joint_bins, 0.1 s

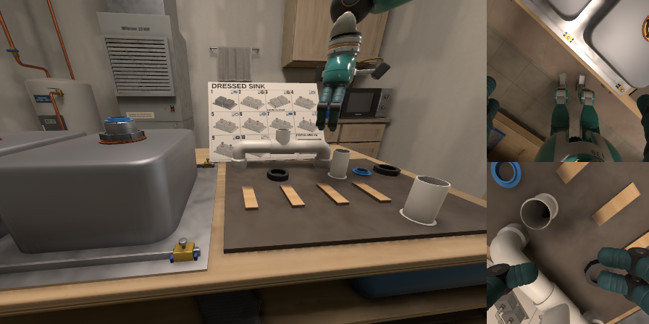R joints 79 123 -75 119 -72 75 93, 303 -490 136, 1 1 -100, -20 98 0, 49, tips 0 -34 130, 12 32 131, -12 32 131. L joints 122 46 -66 77 -68 111 -25, 468 71 349, 0 0 -100, 0 -100 0, 126, tips 0 75 145, 12 -74 147, -12 -74 147. Torso joints 466. Base. Head -46 20. Camera 172 -67 196, 65 -67 -34, -72 -70 0

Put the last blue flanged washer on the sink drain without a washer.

123 136 118 123 129 118 108 99 128 128 128 128 128 128 128 128 128 128 128 128 128 128 128 128 255 128 128 128 128 128 128 128 128 128 128 128 128 128 128 128
